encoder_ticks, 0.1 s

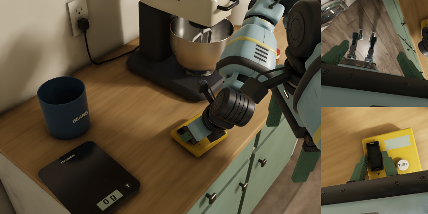R joints -5 133 28 133 -105 76 -51, 451 -366 46, 33 -47 -82, -81 -58 1, 35. L joints 159 0 -78 80 -53 105 -91, 359 -70 303, 0 0 -100, 0 -100 0, 110. Torso joints 352. Camera 595 307 723, -7 -76 -65, -100 9 0
1992,3566,2366,3562,856,2912,1470,35,3859,2045,1157,2957,1445,3245,1017,110,352

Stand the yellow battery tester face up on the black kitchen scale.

1993,3566,2366,3562,856,2912,1471,0,3859,2045,1157,2957,1445,3245,1017,110,352
